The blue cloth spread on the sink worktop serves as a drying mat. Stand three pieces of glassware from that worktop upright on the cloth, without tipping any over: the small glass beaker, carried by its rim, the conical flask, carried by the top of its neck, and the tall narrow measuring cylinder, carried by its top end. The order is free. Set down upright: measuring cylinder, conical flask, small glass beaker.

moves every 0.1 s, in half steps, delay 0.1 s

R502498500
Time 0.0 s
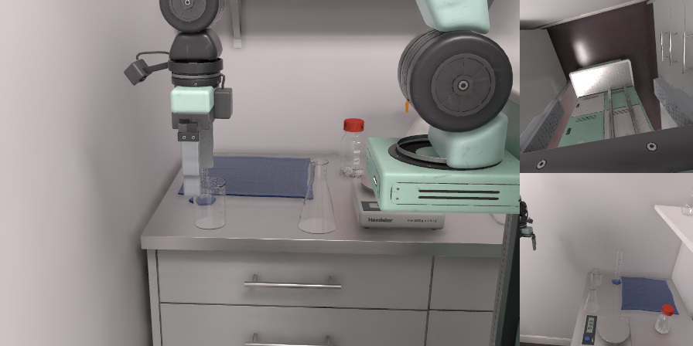C519 R481572444500600500505500600110e531445440

R500502510500502502500
R499506529503506504500
R496514558503512506500
R492518583503516508500
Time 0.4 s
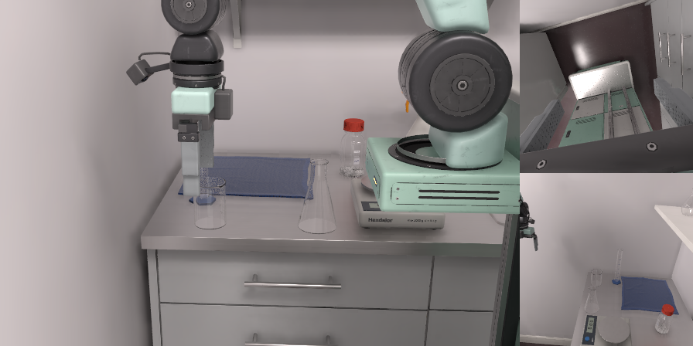C519 R480573448499600501508499600110e531445441

R489524601506522511500
R490524607508526513500
R489526612509530517500
R489524613509532517500
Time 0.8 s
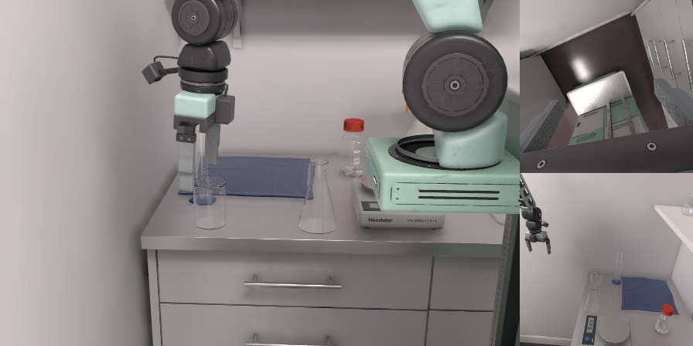C519 R478577465493600504521497598110e526447447

R489524613509532517500
R489524612511532516460
R489524612511534518460
R491524611511534518460
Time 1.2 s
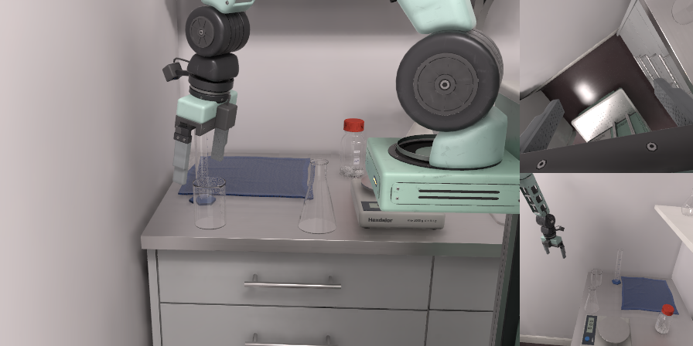C519 R476582488484598513542495590110e520451457

R491522613509534519500
R491524611509534517500
R489524613509532517460
R491524611509528515468
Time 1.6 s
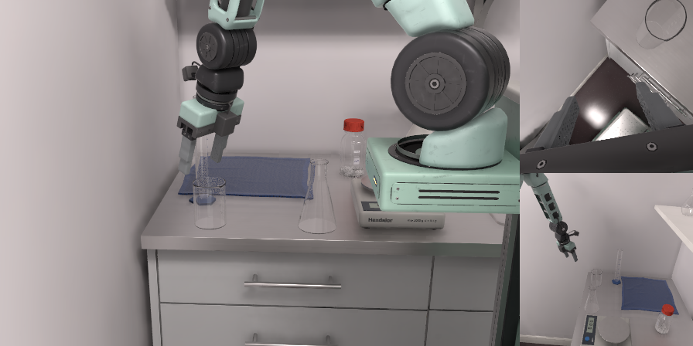C519 R473588514476594525565496576056e516457469

R492520607508526513500
R492518593506522511500
R494514574506516509500
R497510553503510508500
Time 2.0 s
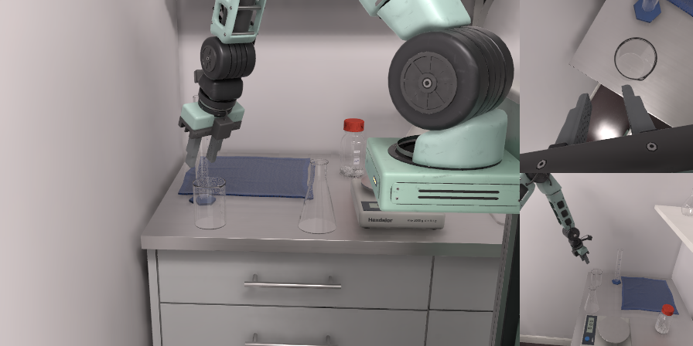C519 R471593534473590534577499563038e514464482

R499504531
hold
R502498500502500500500
hold
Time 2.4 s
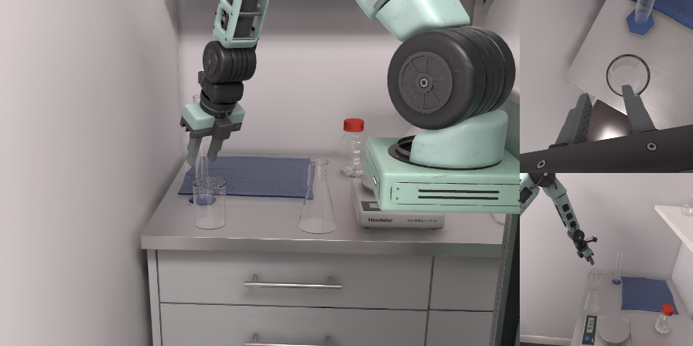C519 R471594540472589535579500561038e514467487

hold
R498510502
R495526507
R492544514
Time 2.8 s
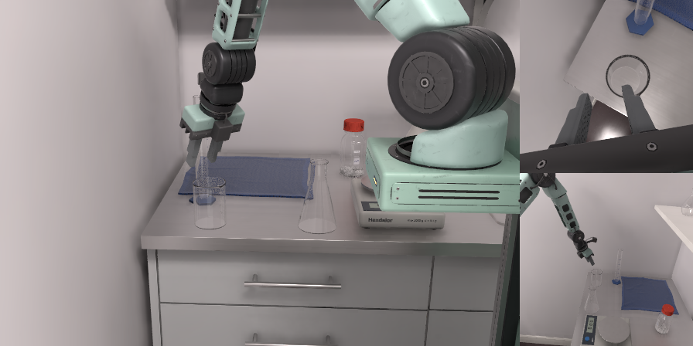C519 R471596541473589536579500561038e513468487

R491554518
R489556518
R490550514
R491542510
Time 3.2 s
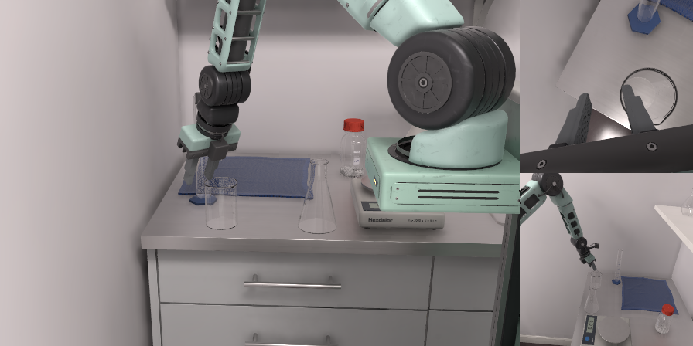C519 R468607545473589536579500561038e509476493

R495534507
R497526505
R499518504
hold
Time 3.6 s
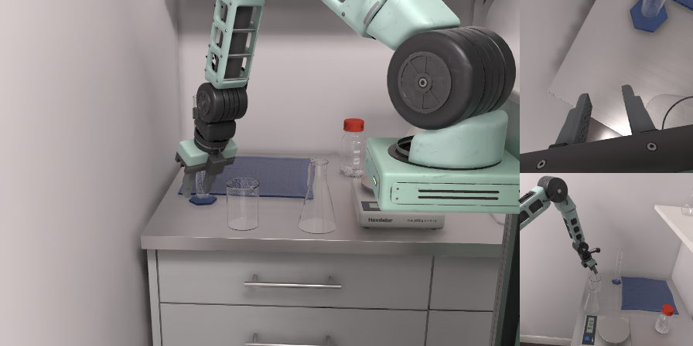C519 R467614546473589536579500561038e506483497

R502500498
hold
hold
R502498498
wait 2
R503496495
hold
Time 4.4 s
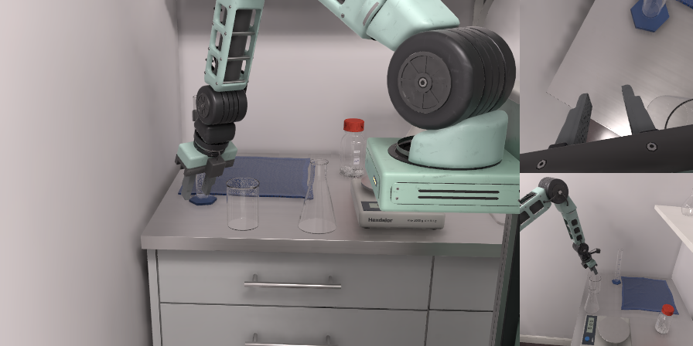C519 R467615547473589536579500561038e506485498

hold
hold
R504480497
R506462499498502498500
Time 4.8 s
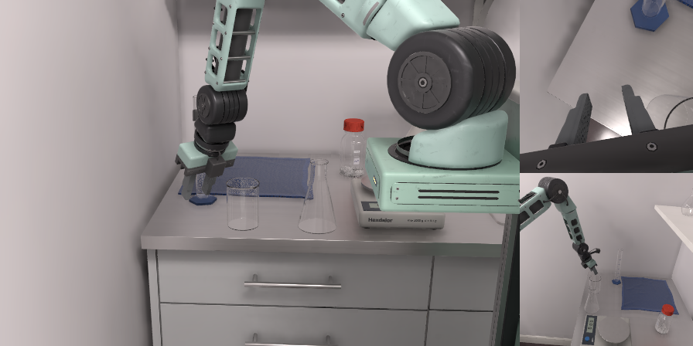C519 R467614546473589536579500561038e506484498

R518438501
R535428502495502497500
R564432505493504495500
R583448508493504495500
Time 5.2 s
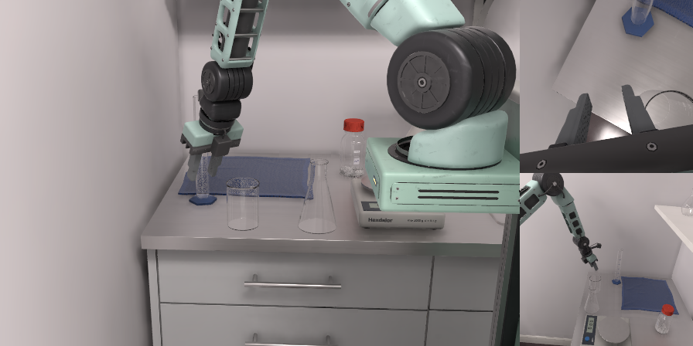C519 R472602547475590534580500560038e511476494

R597472510493504495500
R599488511493504495500
R595500510493504495500
R581504508495502497500
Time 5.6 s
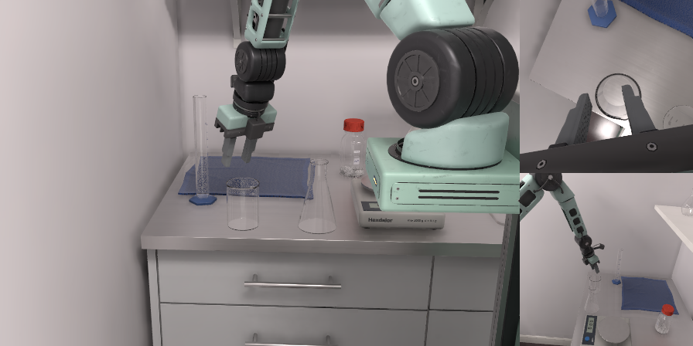C519 R490598549479593530582500557038e524469496

R556510505
R537512502498500498500
R518508499
hold
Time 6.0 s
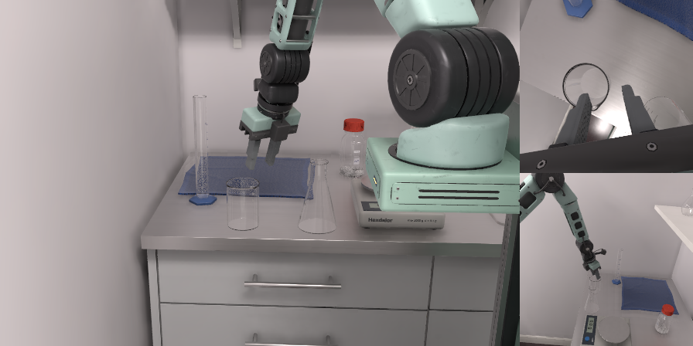C519 R501600550480594528582500557038e533469501

hold
R498512502
R497526507
R493542509
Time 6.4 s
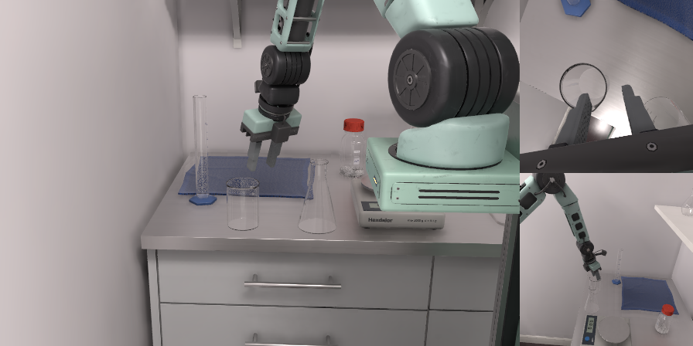C519 R501602551480594528582500557038e533469502

R493546509
R491544510
R495536507
R495528505
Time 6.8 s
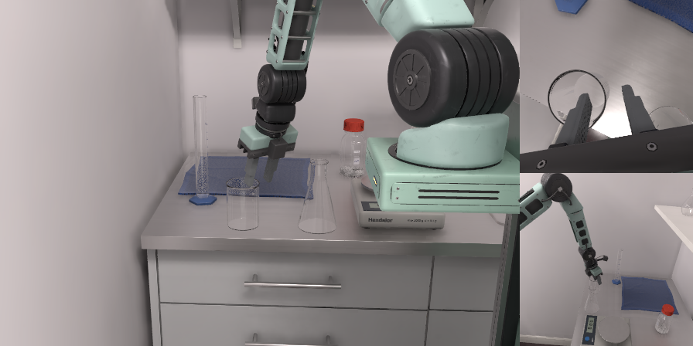C519 R499611553480594528582500557038e530477507

R498518502
R498508500
hold
hold
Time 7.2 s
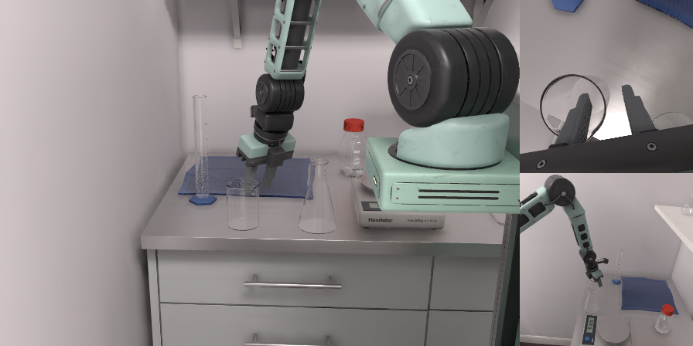C519 R498614554480594528582500557038e529481510

hold
R502498498500500500462
hold
hold
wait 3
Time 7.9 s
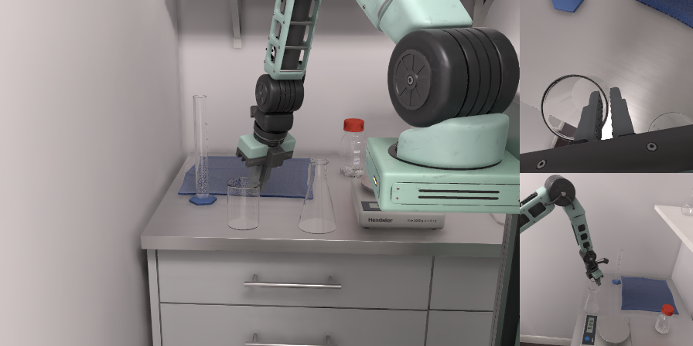C519 R498614554480594528582500557006e529481510

R502492498
R502480498502500500500
R502468498
R502460498
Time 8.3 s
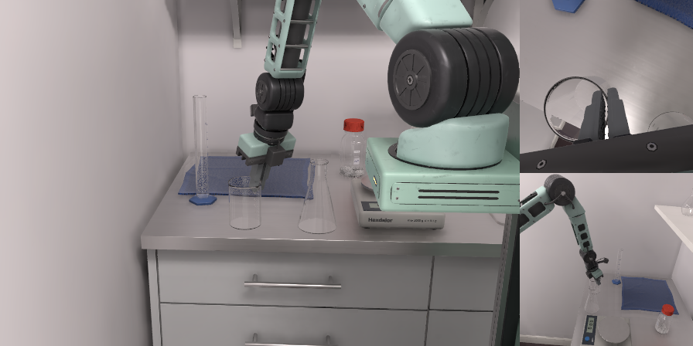C519 R499613554480594528582500557006e529480509

R502466498
R502480498
hold
hold
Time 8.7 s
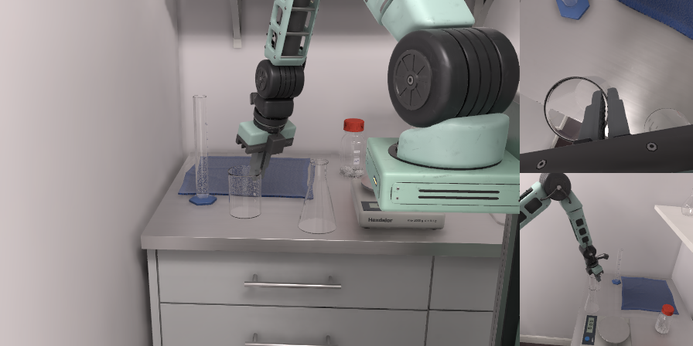C519 R499607554481594529582500557006e530475506

R502496514500502500500
R505496532500504500500
R509496555500506502500
R513496573500510502500
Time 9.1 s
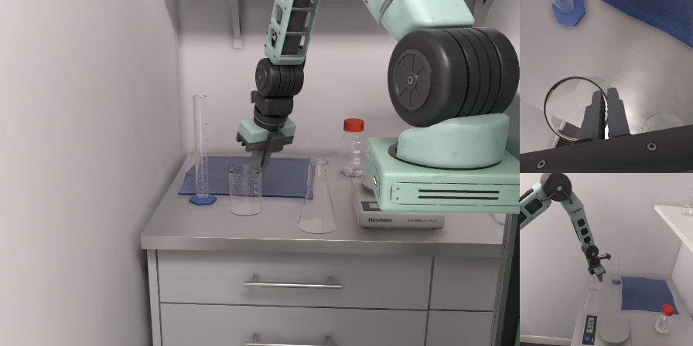C519 R499607558481594529583500555006e530476507

R516496593500514500500
R518494602500516500500
R525494609502518500500
R529494609502518502500
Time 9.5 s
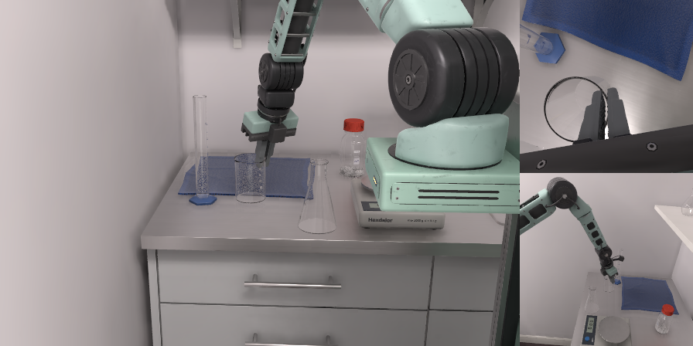C519 R502607578484594530588500547006e532482513

R533494608502520500500
R539494607500520500500
R544494602500520500500
R554496600502520502500
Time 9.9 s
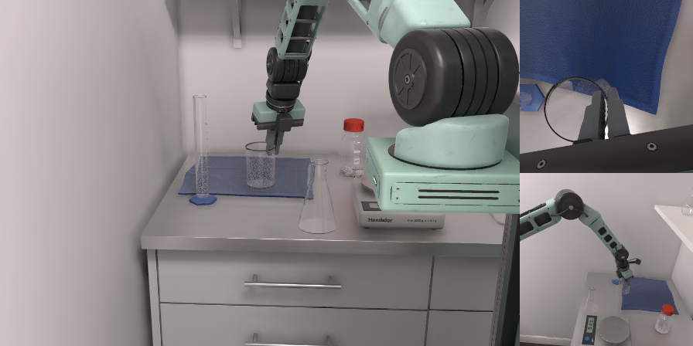C519 R509607599488594532594500535006e534492519

R561496595502518502500
R564498588502516500500
R558504575500512500500
R543512560500510500500
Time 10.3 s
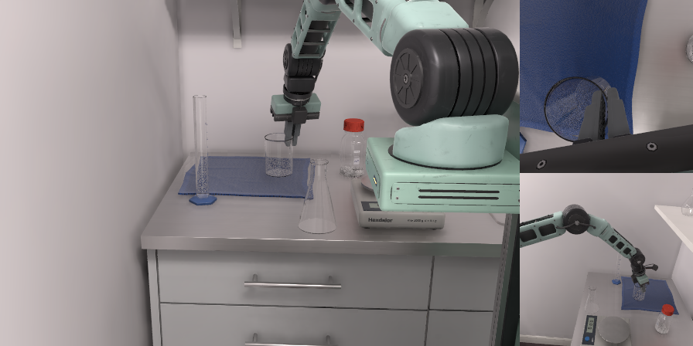C519 R521607618492594534597500523006e539505526

R529520540
R516524522
R509522507
R504518501502500500532
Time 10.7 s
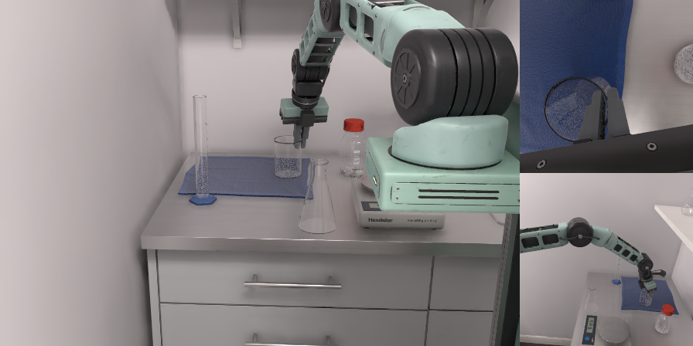C519 R526611626493594534598500520006e542517530

R500510498
R500502498
hold
hold
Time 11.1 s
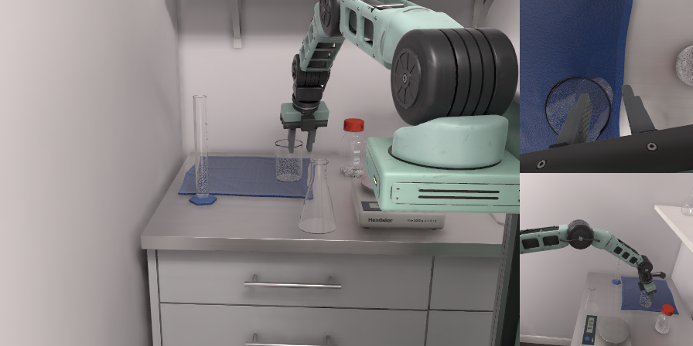C519 R526613626494594534598499520038e542519531

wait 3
R502476498
R503454491
R504438467
R505440432498500500500
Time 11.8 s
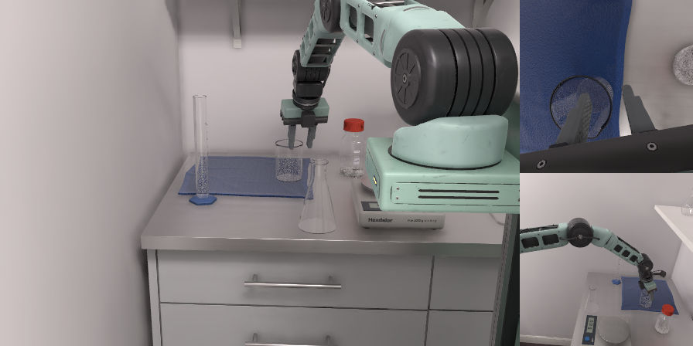C519 R526609626494594534598499520038e542516530

R507450401496498501500
R509464387496498499500
R510476379494498499500
R507478377494498499538
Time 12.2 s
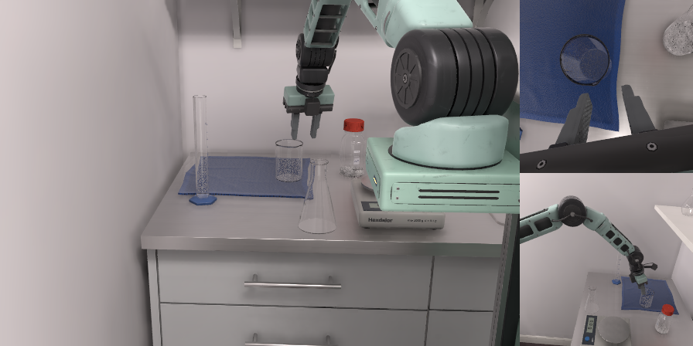C519 R527600609493594533598500521038e542493522

R509480377494498499500
R509478377494496499500
R512478378494496499500
R512478378494498499500
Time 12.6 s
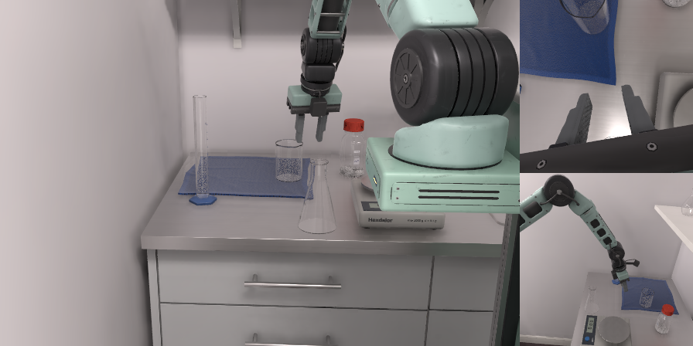C519 R528596588493595530598500522038e543476511

R510480379494498499500
R510480381
R509480387496498499500
R508482403
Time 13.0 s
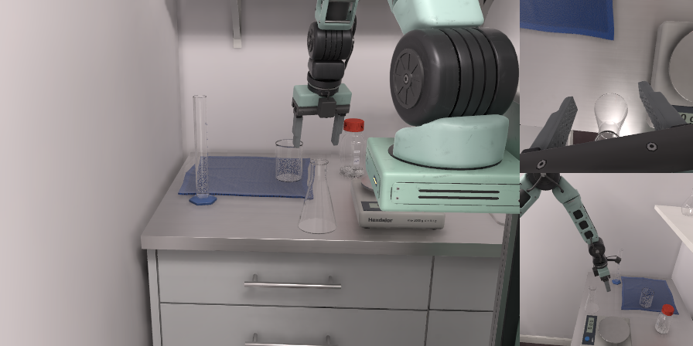C519 R531592561493596527597500524076e544464500

R508486426496498499500
R505490446
R503494471
R502498487
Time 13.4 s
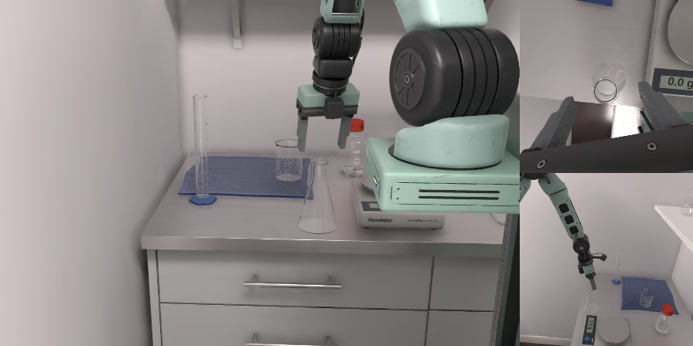C519 R532589546494597525597500525076e545457491

hold
hold
R502512500
R500528500
R501542504
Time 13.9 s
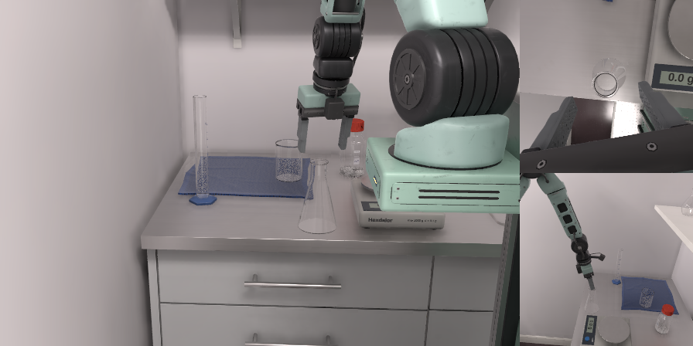C519 R532590544494597524597500525076e545457491

R499546506
R499544506
R497538507
R499528504
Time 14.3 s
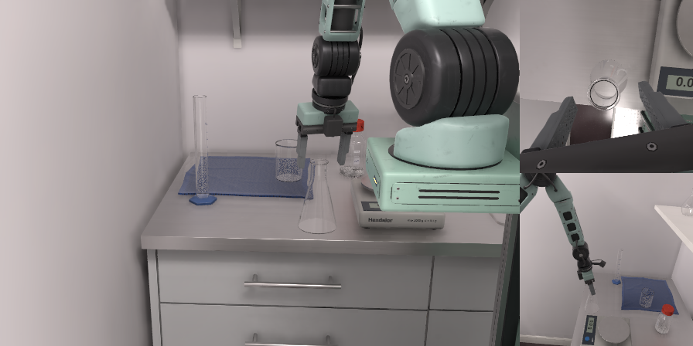C519 R532599546494597524597500525076e544464499

R500518502
R500508500
hold
R502498498
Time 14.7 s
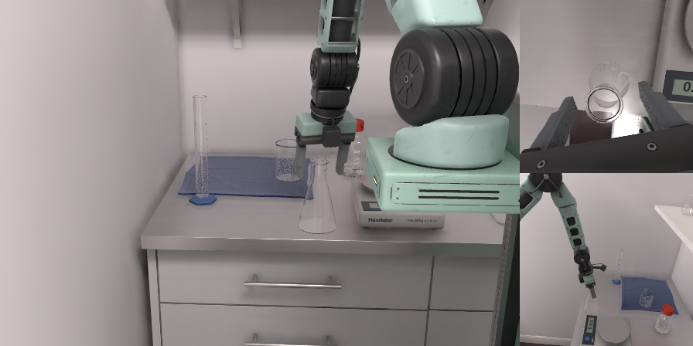C519 R531604547494597524597500525076e543467503

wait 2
R502498498500500500460
R502498498500500500460
R502498498500500500460
R502498498500500500460
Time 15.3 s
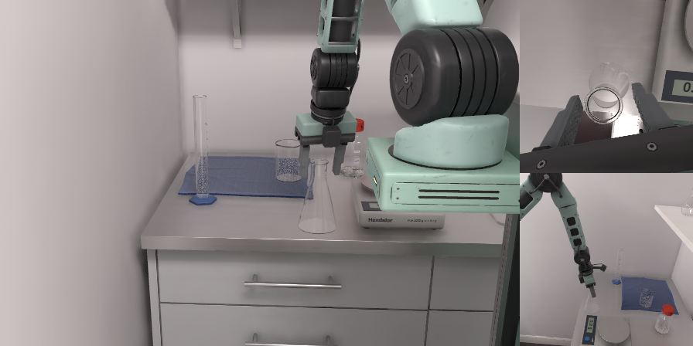C519 R531604547494597524597500525046e543467503

R502498498500500500463
hold
R502492498
R502482498
R500468498
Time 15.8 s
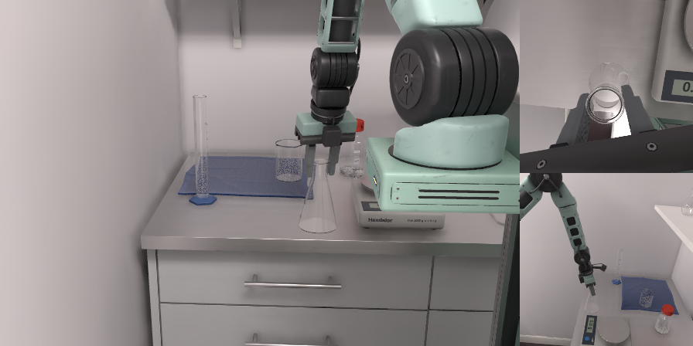C519 R531603547494597524597500525037e543467503

R500460498
R500466498
R502480498
hold
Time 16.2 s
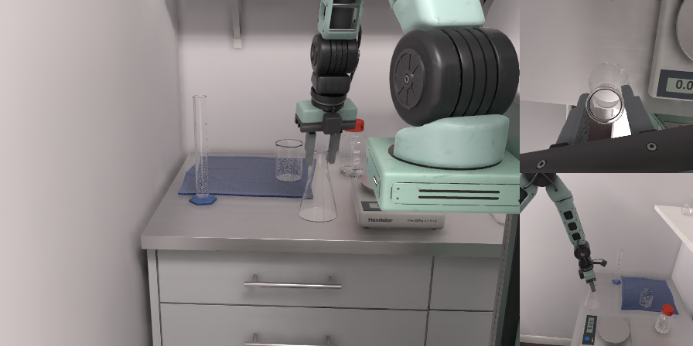C519 R531597547494597524597500525037e544463498

hold
hold
R493496509
R484496525
R473496545
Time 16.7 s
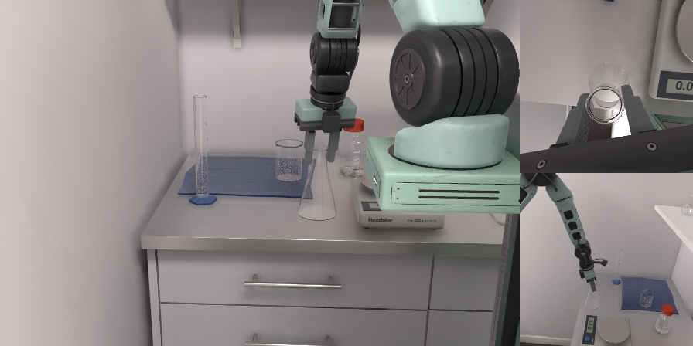C519 R530596548494597524597500525037e543463498

R465498559
R456496575502498500500
R448496586
R445494591502496500500
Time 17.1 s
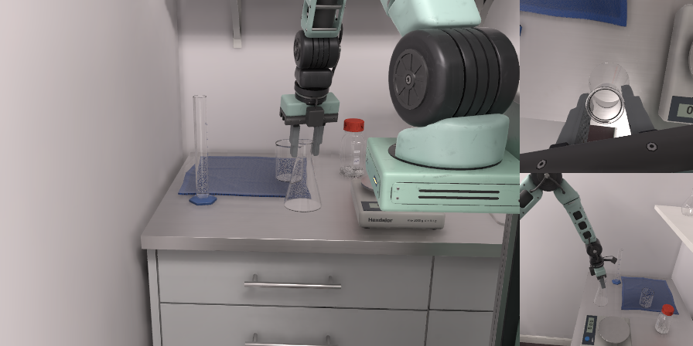C519 R523596561494597524597500526037e539467501

R445494593
R445494591502496502500
R445494593500496502500
R445494593500496502500
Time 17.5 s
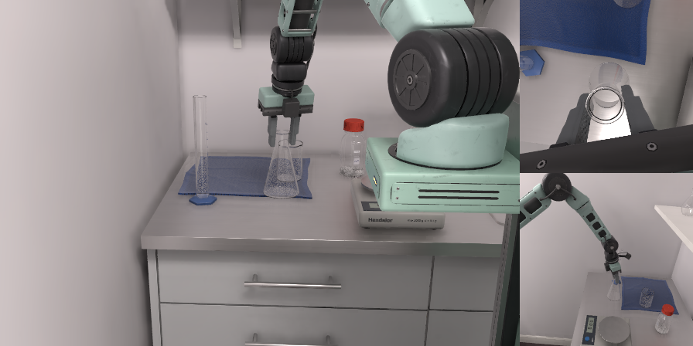C519 R511596580493597524596500528037e532476508

R445494593
R447496590502498500500
R448500588502496500500
R456506576
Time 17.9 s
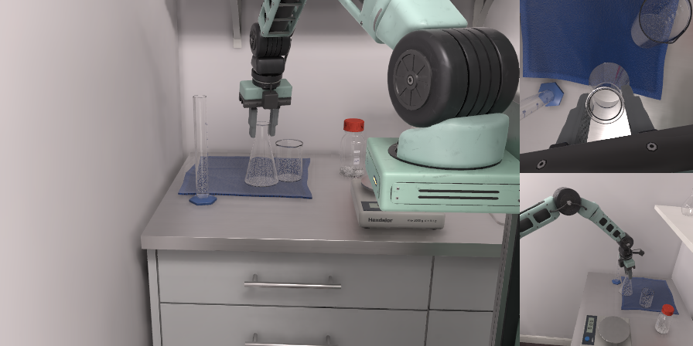C519 R500596599493597523595500530037e527490516

R468512560
R480518538
R487522520
R495520507
